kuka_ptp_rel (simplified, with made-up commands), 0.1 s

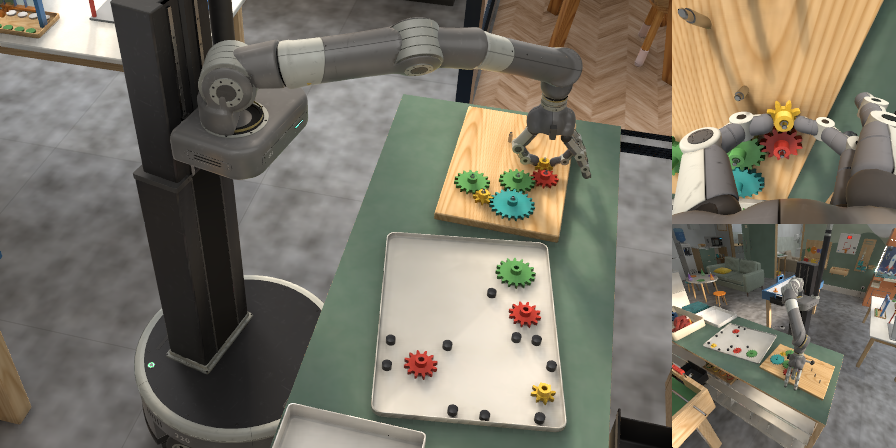R joints -24 75 36 49 -61 75 12, 651 463 35, 4 1 -100, 93 36 4, 25, tips 0 -25 157, 30 100 174, 0 23 160, -30 101 173. Torso joints 794. Base. Camera 950 -1252 1350, -34 66 -67, 89 46 0

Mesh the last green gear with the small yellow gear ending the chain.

PTP_REL {A1 0.04, A2 -0.31, A3 0.00, A4 0.16, A5 0.06, A6 0.18, A7 -0.06}
GRIP(27.1)
SET_index({index_x 0.0, index_y 7.8, index_z -4.9})
SET_middle({middle_x 0.0, middle_y 1.0, middle_z 0.0})
SET_ring({ring_x 0.0, ring_y 7.9, ring_z -4.9})
